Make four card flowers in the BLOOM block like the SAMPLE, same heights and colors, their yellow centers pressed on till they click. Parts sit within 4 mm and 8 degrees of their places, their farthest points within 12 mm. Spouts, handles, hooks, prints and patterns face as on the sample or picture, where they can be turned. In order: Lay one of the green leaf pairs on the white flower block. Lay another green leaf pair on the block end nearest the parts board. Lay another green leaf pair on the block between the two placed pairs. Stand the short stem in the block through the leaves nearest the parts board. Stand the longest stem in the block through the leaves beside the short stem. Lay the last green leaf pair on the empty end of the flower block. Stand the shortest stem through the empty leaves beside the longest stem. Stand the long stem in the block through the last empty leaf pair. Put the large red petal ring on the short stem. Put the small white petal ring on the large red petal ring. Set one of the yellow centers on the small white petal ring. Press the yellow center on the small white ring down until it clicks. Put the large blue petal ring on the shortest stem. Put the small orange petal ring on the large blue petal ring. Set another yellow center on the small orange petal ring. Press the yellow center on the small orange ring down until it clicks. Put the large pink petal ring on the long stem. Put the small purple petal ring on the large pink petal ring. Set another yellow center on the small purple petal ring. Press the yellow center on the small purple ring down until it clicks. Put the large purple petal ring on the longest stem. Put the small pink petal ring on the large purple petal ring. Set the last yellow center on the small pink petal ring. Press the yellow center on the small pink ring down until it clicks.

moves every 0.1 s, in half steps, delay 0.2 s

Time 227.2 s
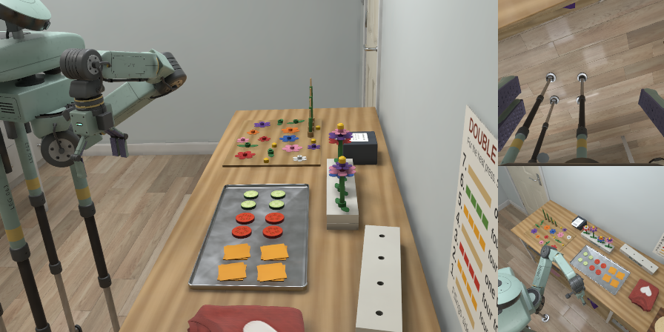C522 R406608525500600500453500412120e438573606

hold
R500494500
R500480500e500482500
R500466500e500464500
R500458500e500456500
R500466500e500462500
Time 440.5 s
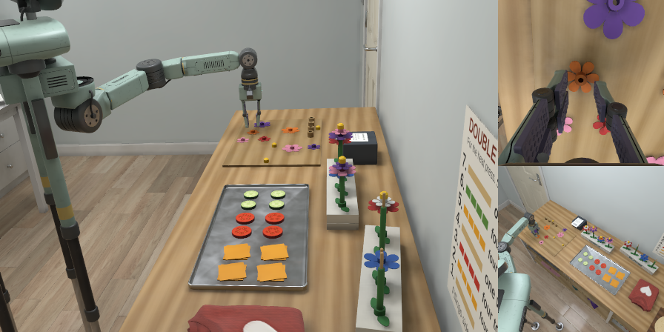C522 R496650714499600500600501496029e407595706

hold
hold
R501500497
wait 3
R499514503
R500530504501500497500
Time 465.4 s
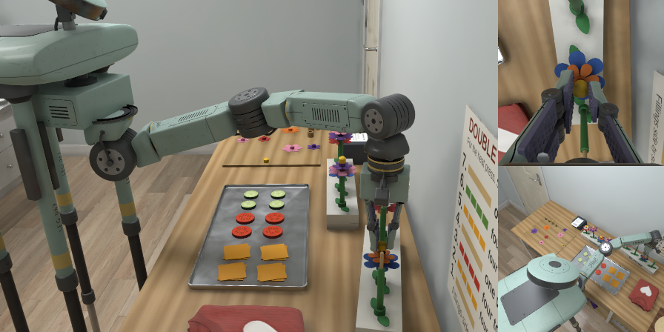C522 R556627455500600500595500468016e499581523

hold
hold
hold
R500502500500500500510
R500502500500500500509
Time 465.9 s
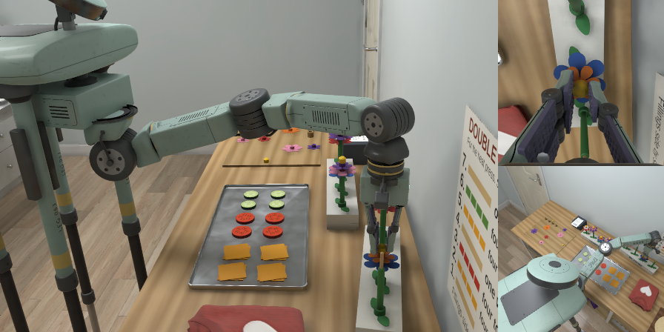C522 R556628455500600500595500468016e499581524

hold
hold
R499496498
R499488498
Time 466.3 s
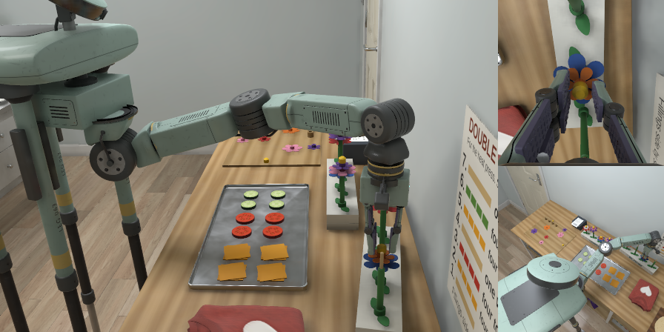C522 R556628455500600500595500468025e499581524

R497484499
R495484503
R495490503
hold
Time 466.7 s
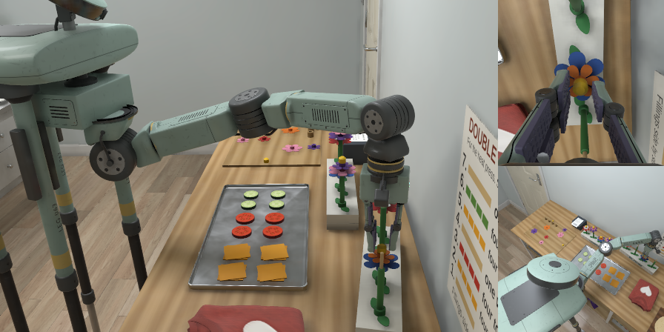C522 R556626455500600500595500468025e499580524

hold
R500500500500500500475
hold
hold
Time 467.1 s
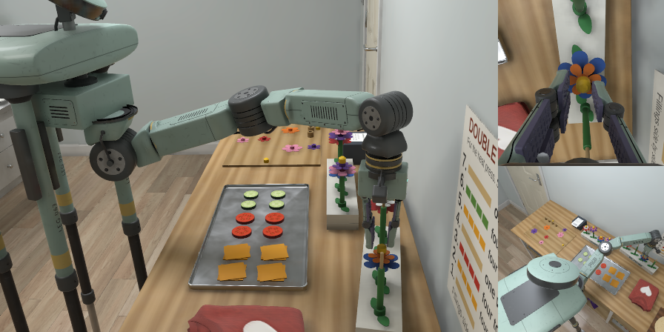C522 R556625455500600500595500468025e499580524

hold
hold
hold
hold
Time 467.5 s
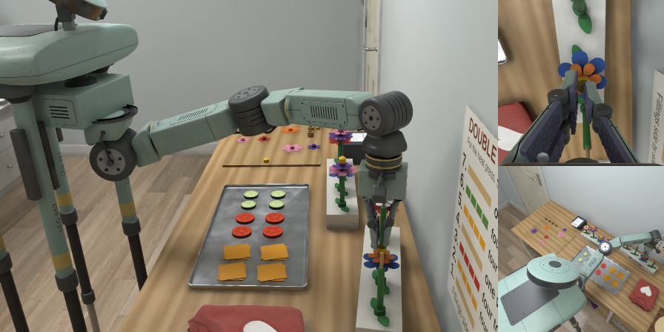C522 R555625456500600500595500468000e499580524

R500506500
R500514500
R500518500
R500520500
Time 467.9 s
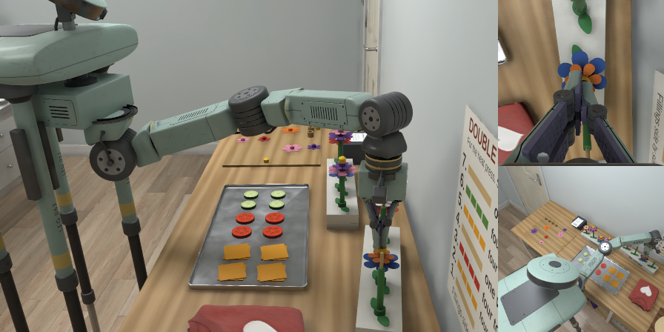C522 R555626455500600500595500468000e499580524

R500526500
R500532500
R503532501
hold
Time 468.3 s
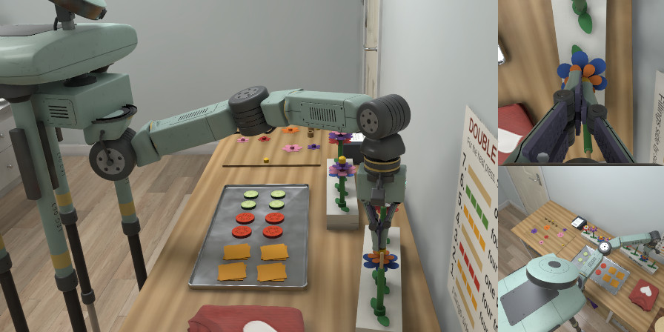C522 R555627455501600499595499467000e499581525

hold
hold
R501508502
R501482502
R500448500
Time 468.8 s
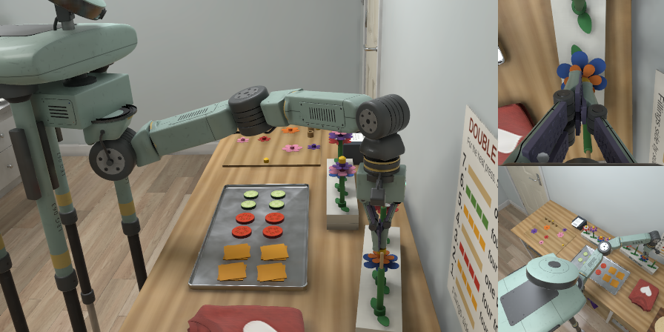C522 R555627456501600499595499467000e499580525

R496414505500500500529
R492406511
R493420515
R489444517
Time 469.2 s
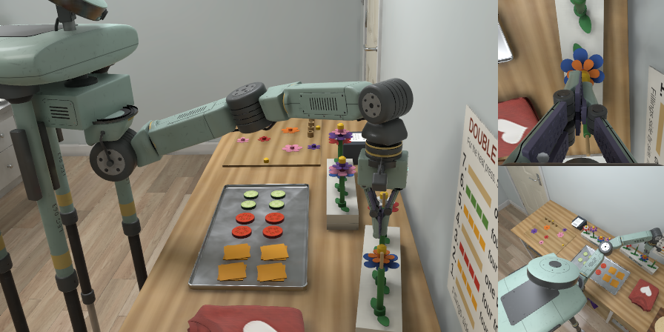C522 R555617456500600500595500467000e497576522

R487462518
R493482513
hold
R500502500
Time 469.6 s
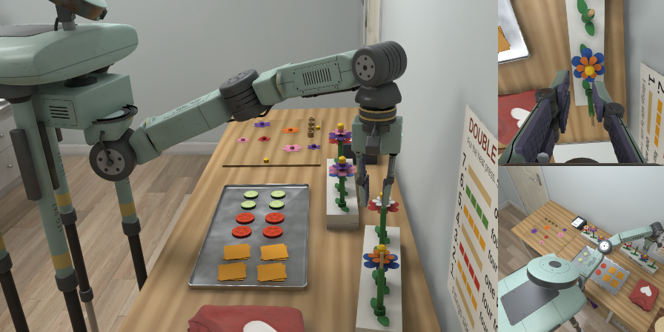C522 R553604460500600500595500468029e495570524

hold
hold
B498502506
B495504515
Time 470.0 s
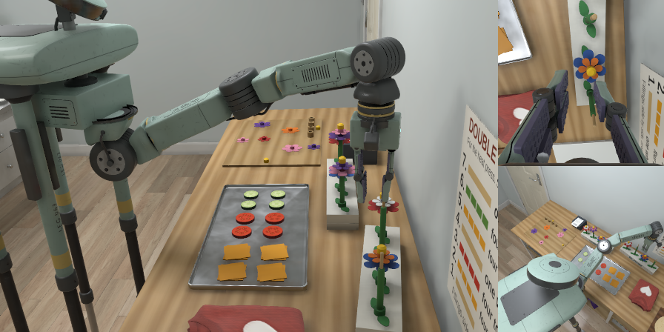C522 R553603460500600500595500468029e495569524

B492507527
B488510538
B485513547
B482515554
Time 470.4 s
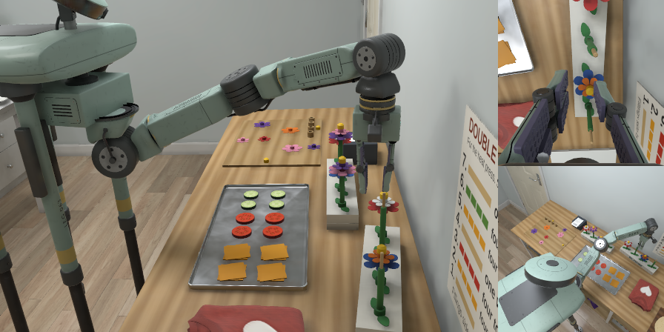C522 R557603474500600500596500473029e495569531

B480517563
B478518569
B476518574
B475519575
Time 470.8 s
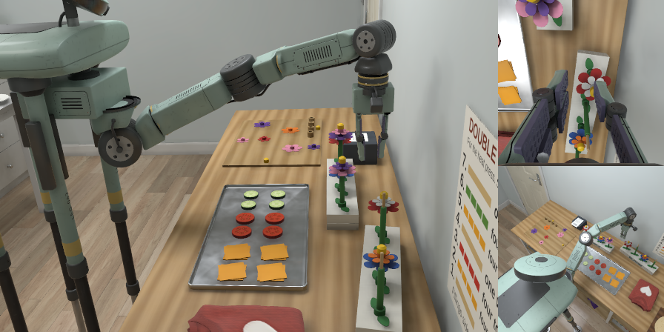C522 R564603525500600500600500493029e492569572

B475520577
B475520578
B476519575
B477518571
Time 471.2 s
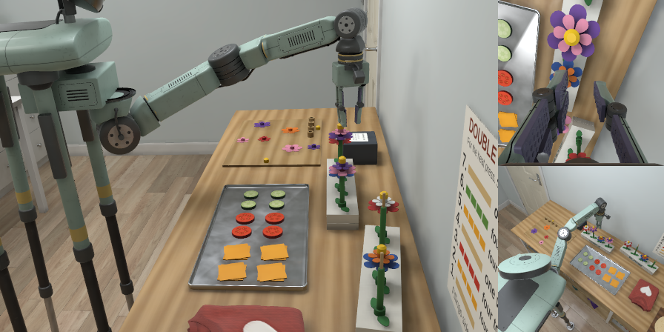C522 R560603584500600500599500515029e479569613

B478517567
B481515560
B484514553
B487511542
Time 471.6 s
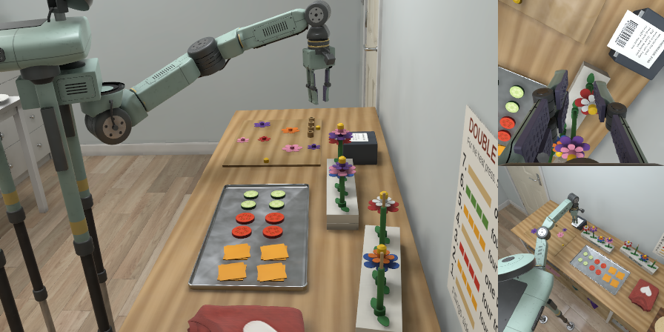C522 R546603634500600500594500535029e460569646

B490509533
B493506523
B496503512
hold
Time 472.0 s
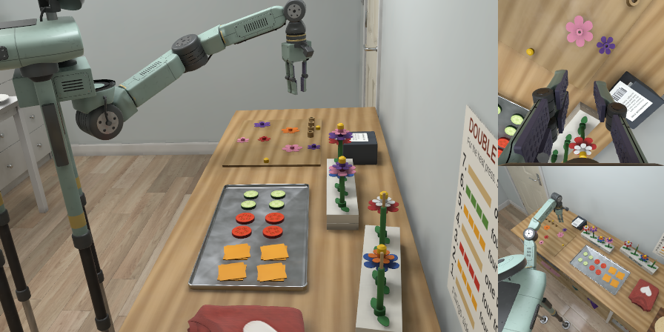C522 R534603658500600500590500545029e448569662

hold
hold
hold
hold
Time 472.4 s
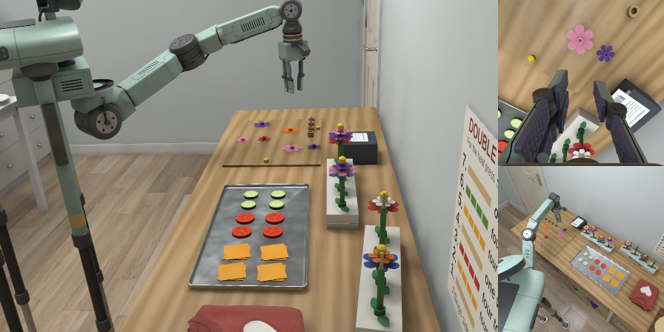C522 R534603659500600500589500545029e448569662

hold
R496528509
R491558516500498500500
R488586525500496500500
R487600523500494500500
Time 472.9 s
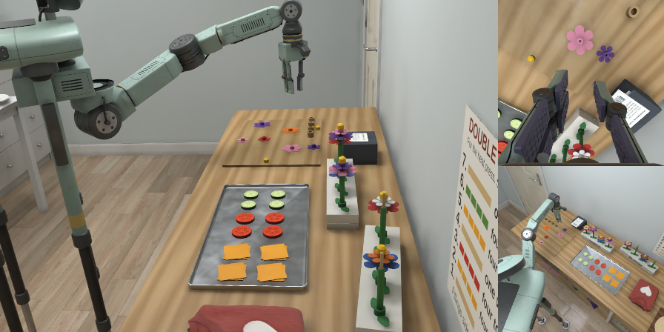C522 R533607660500600500589500545029e446572666

R488608520
R491608516
R494608510
R497602506
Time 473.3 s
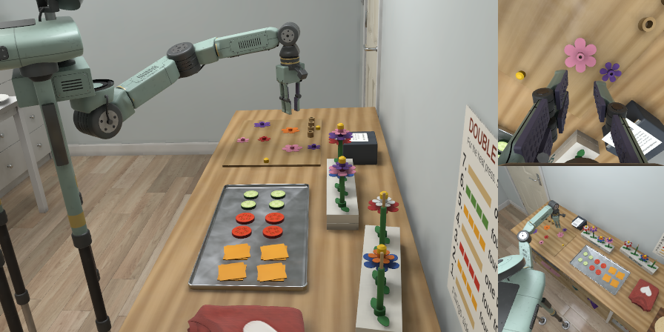C522 R531625664500600501588500548029e442579674

R499582503
R499556503
R499526498
hold
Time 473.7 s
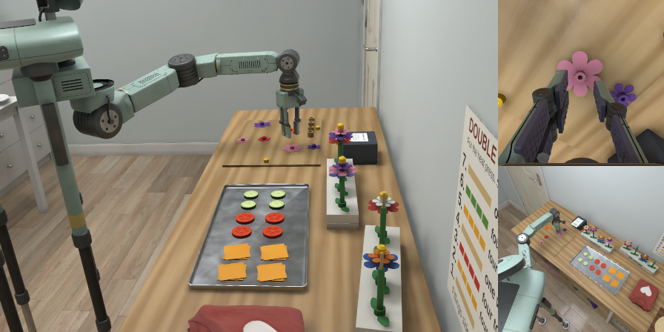C522 R530646666500600500588500548029e441588679

R500500500500498500500
hold
hold
hold
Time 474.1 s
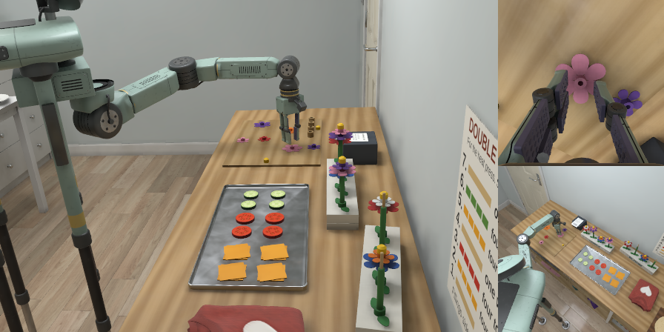C522 R530650666500600500588500548029e441590679

hold
R502514499
R503530496
R503534496
R501526497
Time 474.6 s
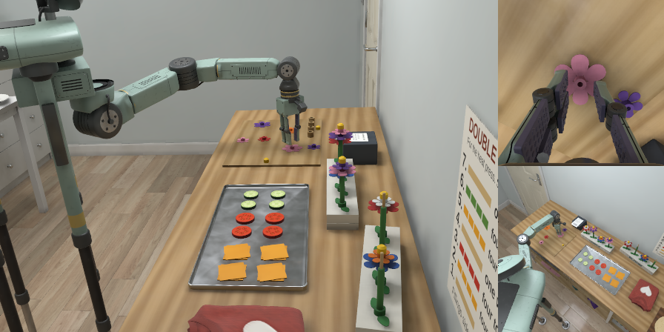C522 R530652665500600500587500548029e441590679

R499514498
hold
hold
R500502500500502500480
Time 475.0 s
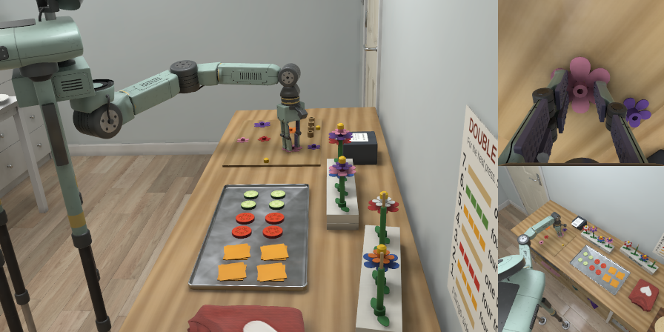C522 R530656665500600500587500548029e441593679

hold
hold
hold
hold
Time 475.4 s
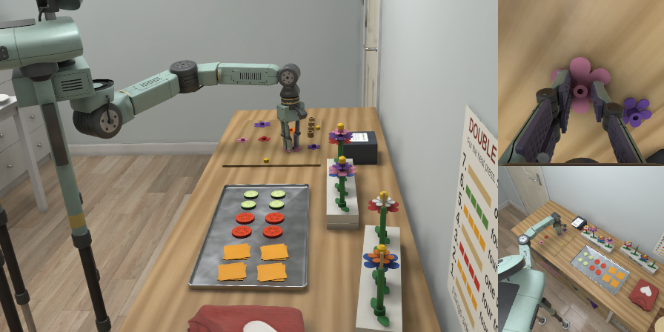C522 R530656665500600500588500548016e441593679

hold
hold
hold
R500470500
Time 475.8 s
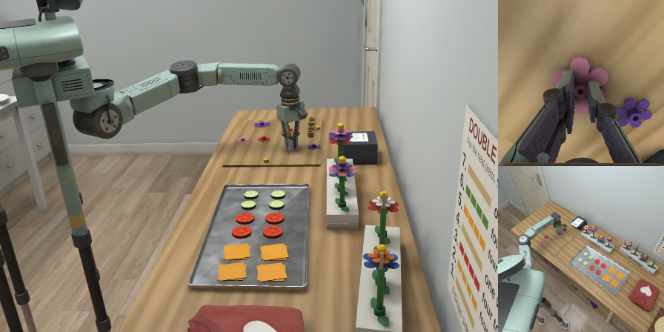C522 R530656665500600500588500548013e441593679

R500438500
R498410501
R499398503
R499394510
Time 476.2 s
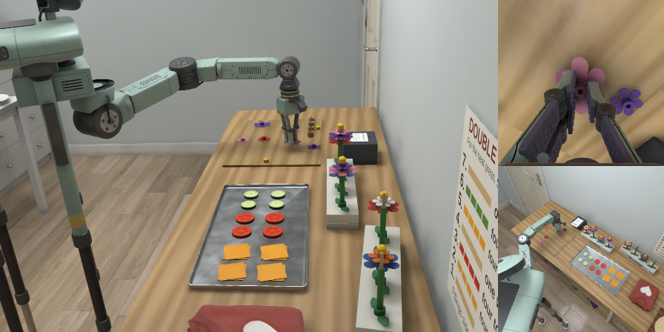C522 R530648665500600500588500548012e441590679

R493394517
R490394528
R489398538
R485406544
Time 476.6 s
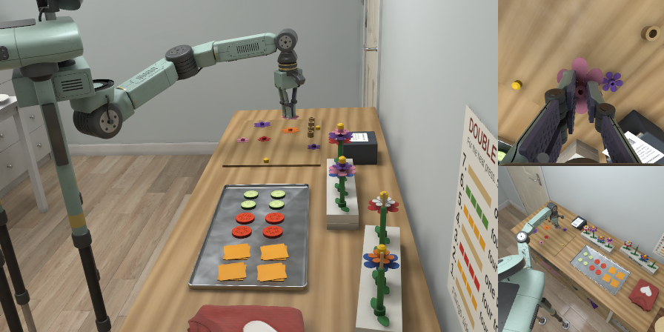C522 R529625668500600500588500548011e440580676

R482416551
R484436545500498500500
R489458534
R494478519
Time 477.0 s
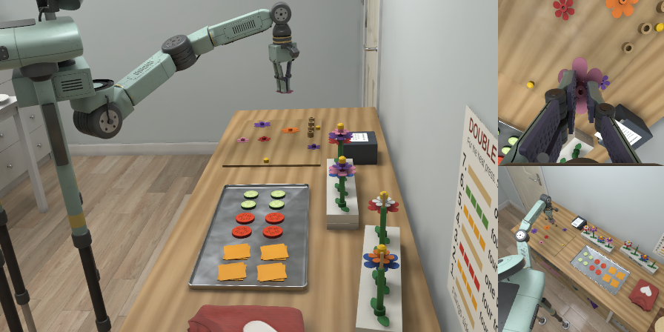C522 R526605678500600500588500548011e440571673

hold
hold
hold
hold
hold
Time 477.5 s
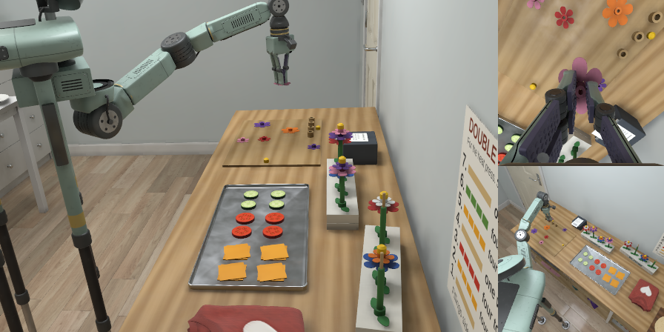C522 R525601681500600500587500548010e440569671

R502500499
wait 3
B501499497
B503496490
R502502499 B506491479
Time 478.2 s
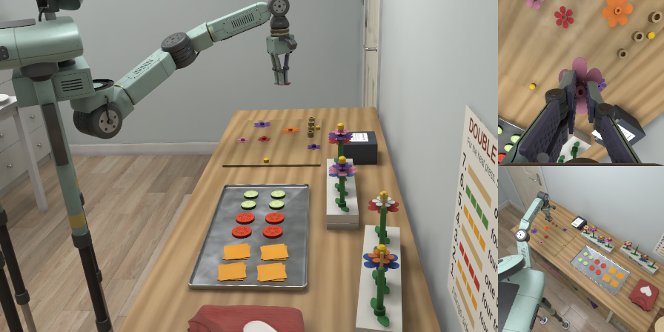C522 R525601681500600500588500548010e440569671

B509487468
B512483457
B515479449
B517475441
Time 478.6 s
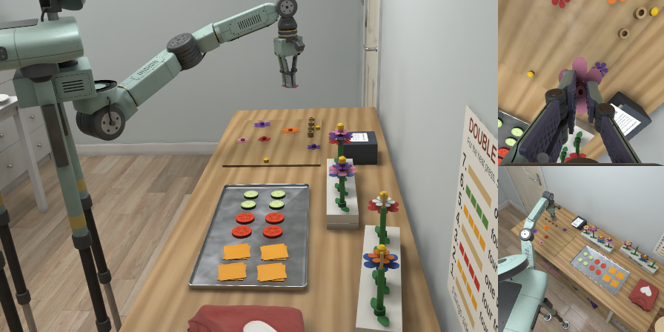C522 R535601663500600500591500542010e452569657

B518472433
B519470427
B520469424
B521468424
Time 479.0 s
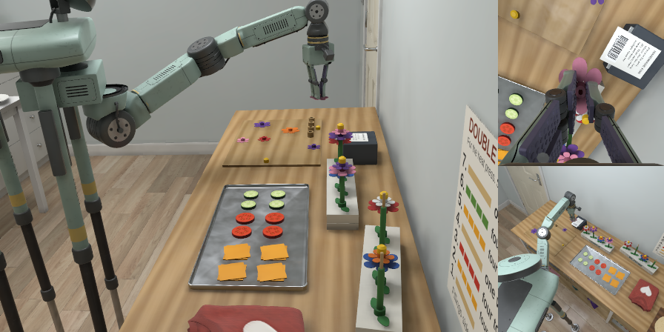C522 R555602616500600500597500525010e473569624

B521468424
B521468423
B520470426
B518472431
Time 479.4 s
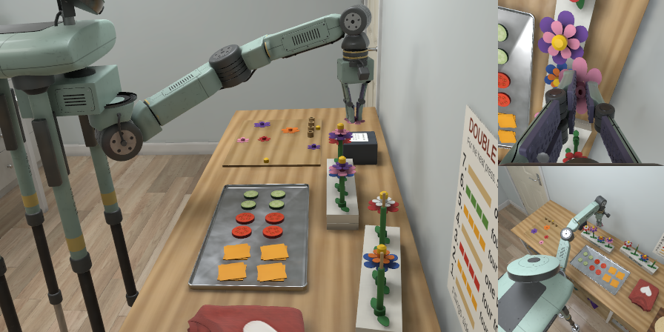C522 R568602555500600500600500502010e489569580

B517474437
B515477446
B513482455
B510486464
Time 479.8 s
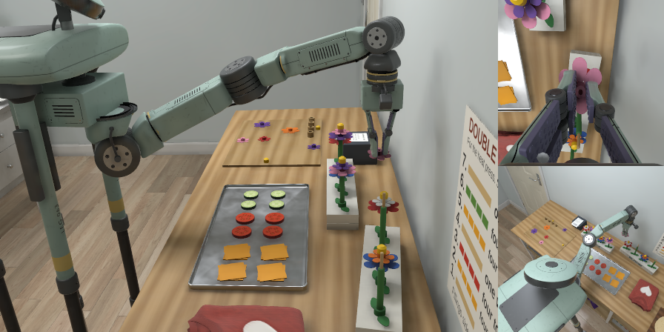C522 R567602499500600500598500482010e495569542

B507490474
B504494487
hold
hold
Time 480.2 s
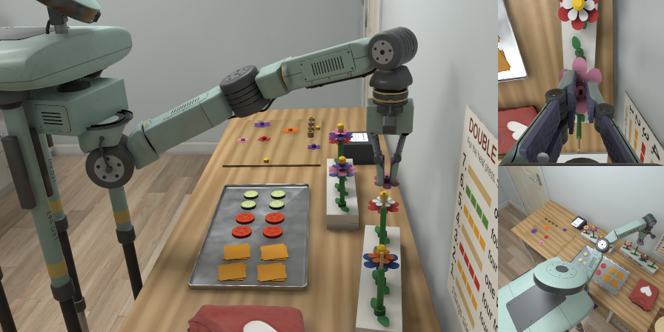C522 R562602472500600500596500473010e495569525

hold
hold
hold
R490508478
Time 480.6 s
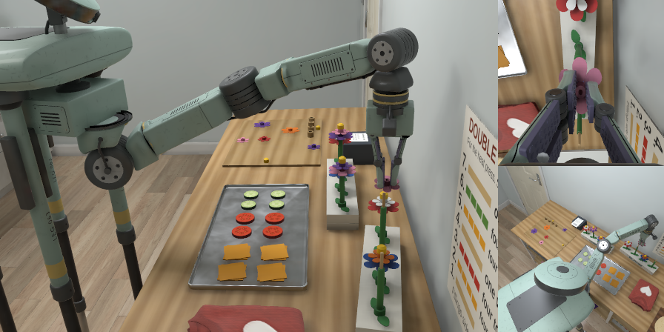C522 R562601472500600500596500473010e495569525

R478516455
R467524431500502500500
R461528421
R459528417500502500500
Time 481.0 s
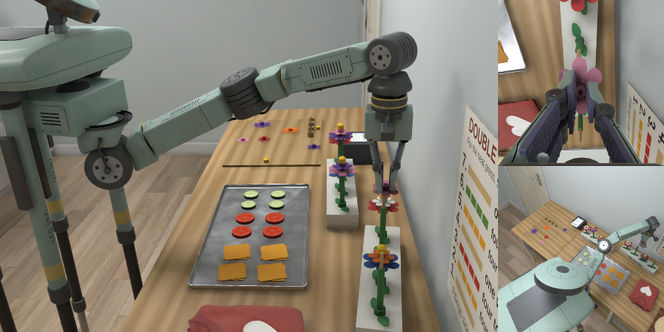C522 R560603467500600500596500473010e495570524

R463526424500502500500
R472522440500502500500
R481516458
R490506478
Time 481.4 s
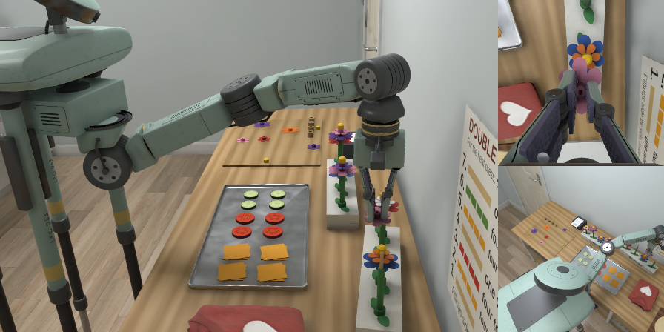C522 R551610449500600500596500471010e496572515

hold
R500500500
hold
hold
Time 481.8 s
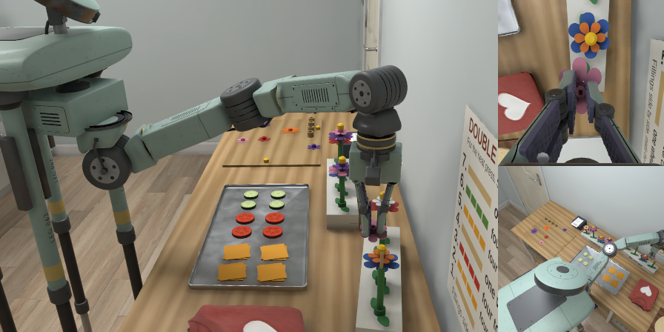C522 R549611445500600500596500471010e495573514

hold
hold
R499498503
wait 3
R503502473
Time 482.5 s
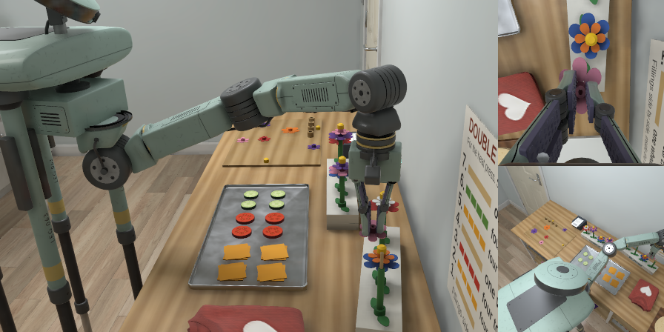C522 R549611445500600500596500471010e496573514

R507504446500502500500
R505512438
R504518452
R503512476
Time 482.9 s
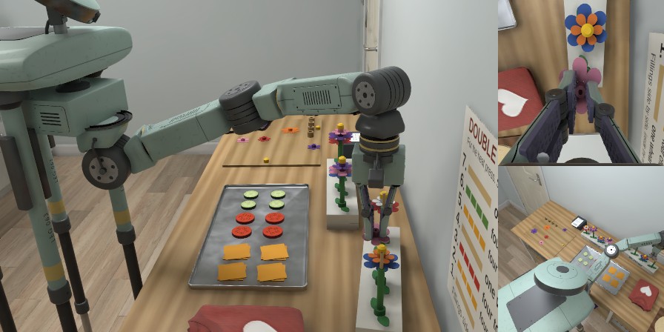C522 R550611438500600500595500470010e494574503

hold
R500500500
hold
hold
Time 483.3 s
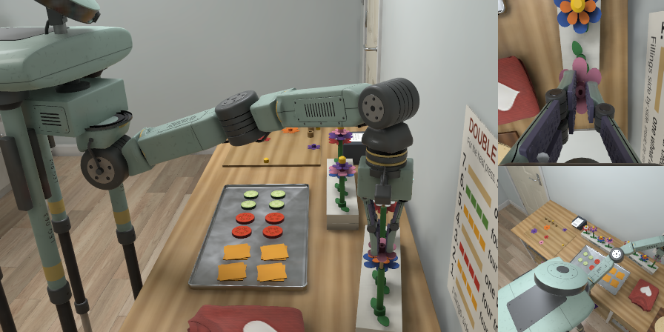C522 R550614433500600500595500470010e493576499

R500504500
R500506500
R500510500
R500510500
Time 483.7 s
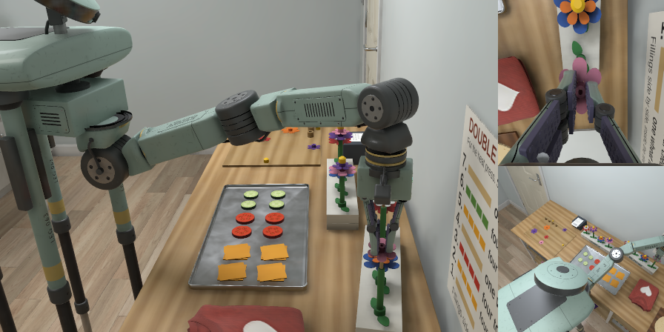C522 R550614433500600500595500470010e493576500

hold
hold
hold
R501510497
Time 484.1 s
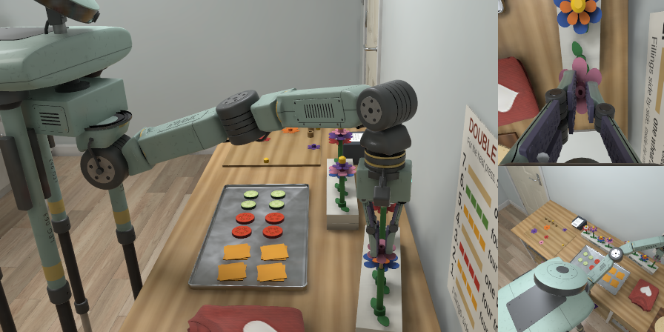C522 R550615434501600500595499470010e494576501

hold
hold
hold
hold
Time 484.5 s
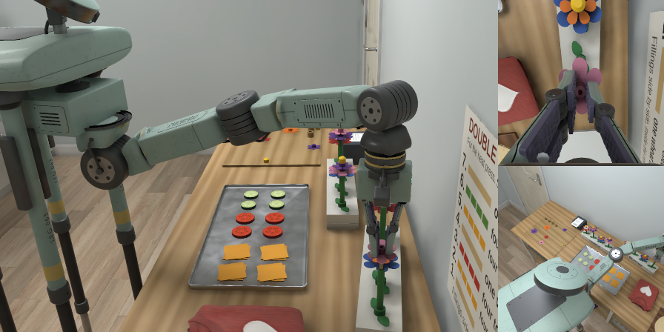C522 R550615433500600500595499470010e493576500

hold
hold
hold
R502510499
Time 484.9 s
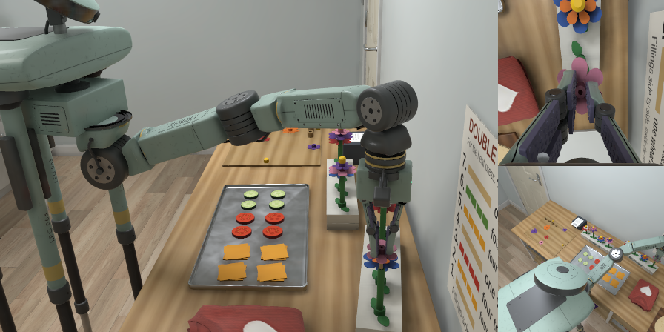C522 R550615433500600500595499470011e494576500

hold
hold
R500512500
hold
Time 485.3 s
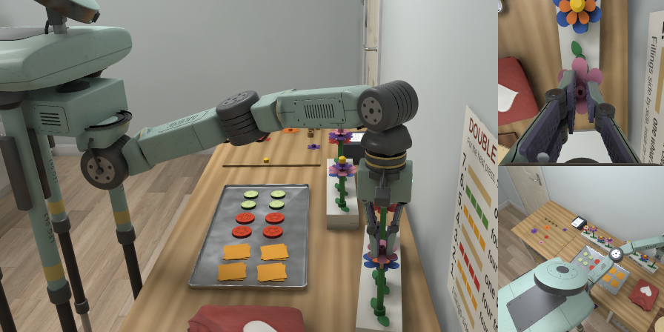C522 R550615433501600500595499470011e493576500

hold
hold
hold
hold
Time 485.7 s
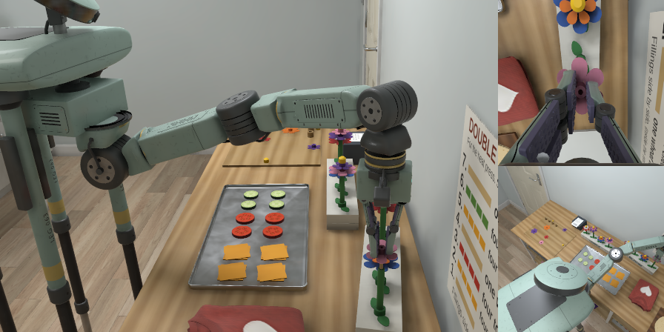C522 R550615433501600500595499470011e494576500

hold
hold
R500498500
R500500500
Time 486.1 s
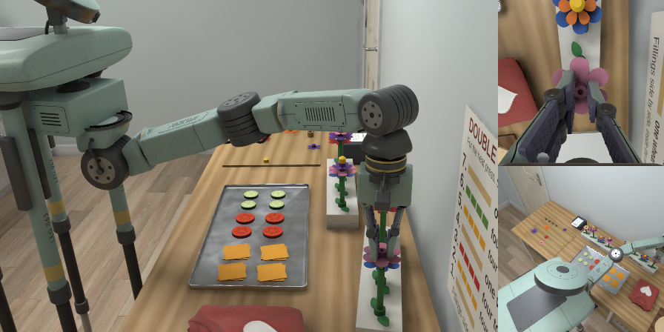C522 R550616433500600500595500470013e494577501

R500504500
R500508500
R500512500
R500512500
R500512500
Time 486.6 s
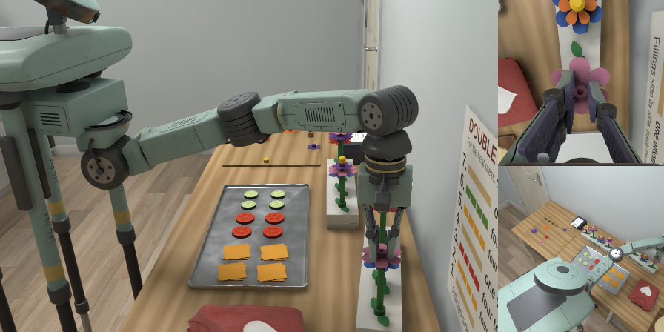C522 R550617433500600500595500470014e494577501

R500512500
R500512500
R500512500
R500512500
